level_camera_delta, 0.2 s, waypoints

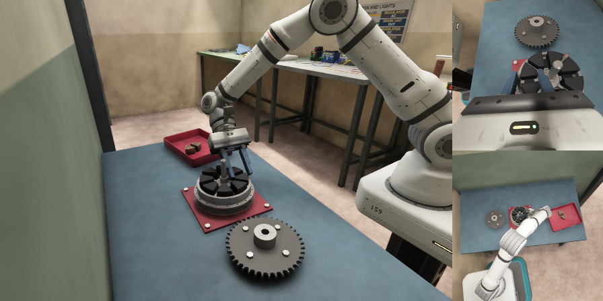R 33 346 574, 30 64 -70, -92 0 -39, 42. Camera 425, -1 44 90, 100 1 0

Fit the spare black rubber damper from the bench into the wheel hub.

R498476504501500499501
